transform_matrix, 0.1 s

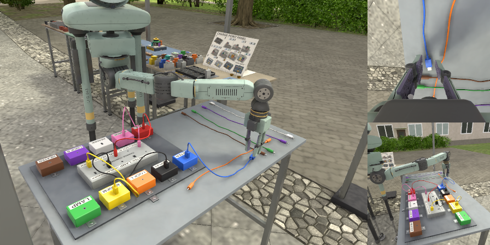R 772 432 52, 0 0 -100, -91 -41 0, 30. Base. Camera 1501 -171 628, -82 34 -46, 37 93 3
matrix: 0.409 -0.913 0.001 0.772 -0.913 -0.409 0.000 0.432 0.000 -0.001 -1.000 0.052; gripper: 0.030
base: 0.000 0.000 0.000

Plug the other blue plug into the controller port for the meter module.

matrix: 0.539 -0.843 0.001 0.773 -0.843 -0.539 0.000 0.434 0.000 -0.001 -1.000 0.031
